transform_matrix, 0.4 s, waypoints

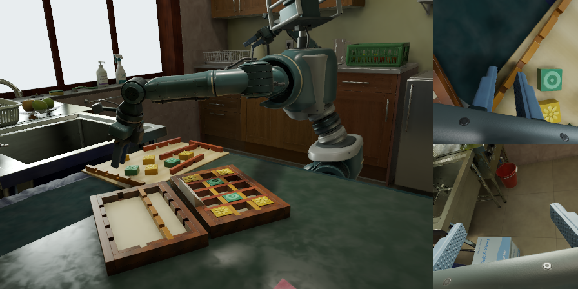R 401 -318 351, 84 16 -51, 12 -99 -11, 110. L 312 698 79, 36 10 -93, 31 -95 1, 24. Base. Camera -389 1304 391, 51 -81 -30, -85 -52 -4
right matrix: 0.522 0.122 0.844 0.401 -0.031 -0.986 0.161 -0.318 0.852 -0.111 -0.511 0.351; gripper: 0.110
left matrix: 0.880 0.314 0.355 0.312 0.296 -0.949 0.104 0.698 0.370 0.013 -0.929 0.079; gripper: 0.024
base: 0.000 0.000 0.000

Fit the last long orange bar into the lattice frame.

right matrix: 0.523 0.122 0.844 0.401 -0.031 -0.986 0.161 -0.317 0.852 -0.111 -0.512 0.351
left matrix: 0.929 -0.027 0.369 0.344 -0.024 -1.000 -0.011 0.680 0.370 0.002 -0.929 0.075
